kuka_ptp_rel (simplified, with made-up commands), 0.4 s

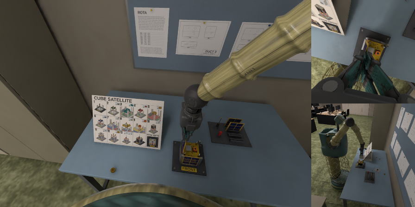R joints 145 7 35 131 130 32 63, 504 -6 226, 0 0 -100, 16 -99 0, 2. Torso joints 716. Base. Camera 129 24 749, 70 22 -68, 30 -95 0

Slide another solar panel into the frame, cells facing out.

PTP_REL {A1 1.00, A2 -3.86, A3 -2.70, A4 1.86, A5 -3.78, A6 -6.57, A7 4.22}
GRIP(0.0)
